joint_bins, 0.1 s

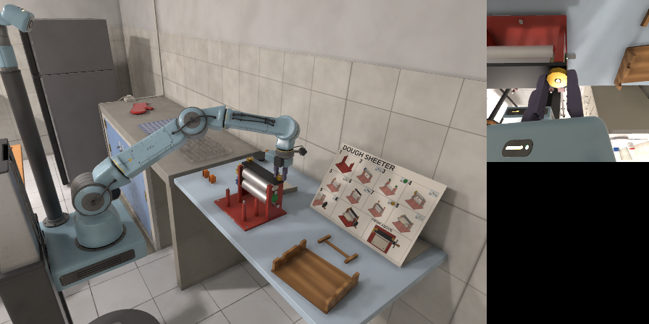R joints 6 58 -40 51 4 97 103, 688 -239 187, 0 -1 -100, 20 -98 1, 27. Torso joints 515. Base. Camera -29 -1004 752, 51 74 -44, 82 -57 1

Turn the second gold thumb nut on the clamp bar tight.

124 129 117 132 136 129 165 0 128 128 128 128
